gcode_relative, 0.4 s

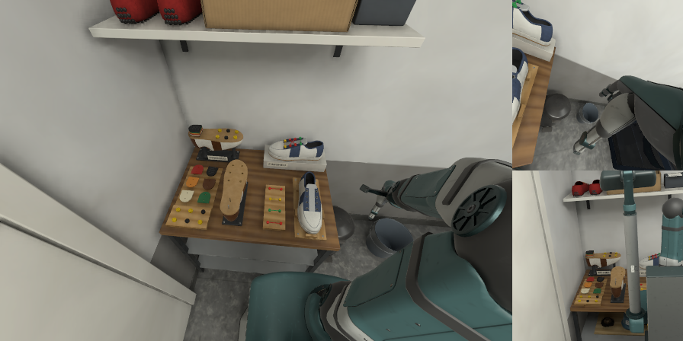R 389 -199 235, 0 1 -100, 83 -56 0, 72, tips 15 -12 123, 16 105 124, 6 44 74. Base. Head 5 50. Camera 17 180 813, 64 6 -77, 9 -100 0

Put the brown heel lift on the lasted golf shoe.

G91 G1 X17.9 Y65.7 Z12.3 A-1.1 B0.1 C11.7 S55.3
M100 (thumb) 0.3 10.0 1.0
M100 (index) -0.3 -12.3 0.7
